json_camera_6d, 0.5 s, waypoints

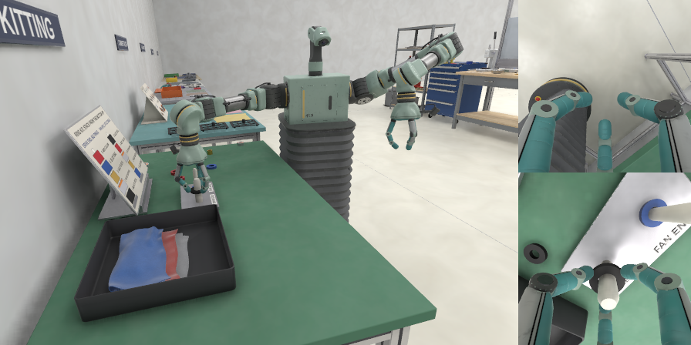R -208 48 1032, 5 93 37, 93 -18 32, 41, tips 0 -25 146, 26 17 147, -26 16 147. L 517 -97 1113, 6 98 20, 5 20 -98, 38, tips 0 27 146, 23 -13 146, -23 -13 146. Base. Camera 481, -5 -93 -37
{"right": {"position": [-0.208, 0.048, 1.032], "rotation": [-0.368, -0.327, 0.870, 0.928, -0.182, 0.324], "gripper": 0.041, "thumb": [0.000, -0.025, 0.146], "index": [0.026, 0.017, 0.147], "middle": [-0.026, 0.016, 0.147]}, "left": {"position": [0.517, -0.097, 1.113], "rotation": [0.997, -0.070, 0.039, 0.052, 0.198, -0.979], "gripper": 0.038, "thumb": [0.000, 0.027, 0.146], "index": [0.023, -0.013, 0.146], "middle": [-0.023, -0.013, 0.146]}, "base": [0.000, 0.000, 0.000]}

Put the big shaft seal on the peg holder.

{"right": {"position": [-0.208, 0.060, 1.036], "rotation": [-0.368, -0.327, 0.870, 0.928, -0.181, 0.325], "gripper": 0.026, "thumb": [-0.001, -0.017, 0.143], "index": [0.015, 0.011, 0.143], "middle": [-0.015, 0.010, 0.143]}, "left": {"position": [0.517, -0.097, 1.113], "rotation": [0.997, -0.071, 0.039, 0.052, 0.197, -0.979], "gripper": 0.037, "thumb": [0.000, 0.028, 0.146], "index": [0.023, -0.013, 0.146], "middle": [-0.024, -0.013, 0.146]}, "base": [0.000, 0.000, 0.000]}
